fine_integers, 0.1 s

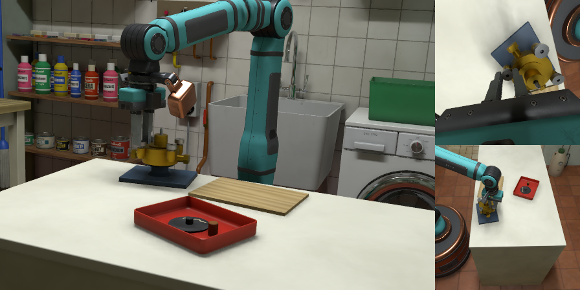R 576 -30 102, 0 1 -100, -100 5 0, 22. Camera 1495 763 351, -83 -52 -21, -54 84 6
57605,-2971,10201,-21610,22732,63,2194

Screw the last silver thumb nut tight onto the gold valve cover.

57591,-2976,10192,-14253,27939,45,0
